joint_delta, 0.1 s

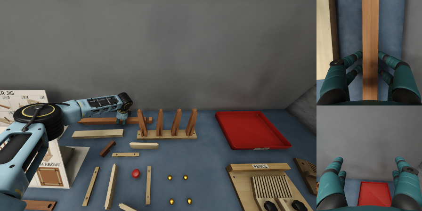R joints -22 66 88 121 89 -79 92, 380 -486 551, 97 2 -22, 4 -100 8, 112, tips 19 -66 131, 19 66 131, -19 66 131, -19 -66 131. L joints 82 28 -109 69 71 -74 -129, 579 246 25, 14 32 -94, 99 2 15, 30, tips 19 25 131, 19 -22 132, -19 -25 131, -19 22 132. Torso joints 731. Base. Head 0 45. Camera 133 -2 614, 71 0 -71, 0 -100 0

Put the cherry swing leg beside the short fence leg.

R500501500500500500500500 L499499499500497503503482t500488496i500521491m500519494r500479492 B500500500 E499500
